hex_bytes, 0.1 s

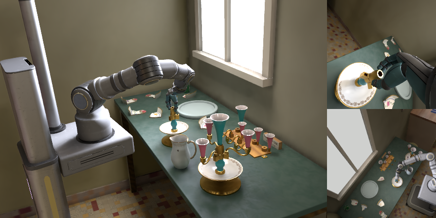R 0 592 1429, 1 100 -1, -51 1 86, 30, tips 12 18 105, 20 60 105, 6 61 106. Base. Camera 761, -3 38 92, 100 7 0

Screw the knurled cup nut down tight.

8097FD8028067FB56DA2E800800800800800800800800800800800800
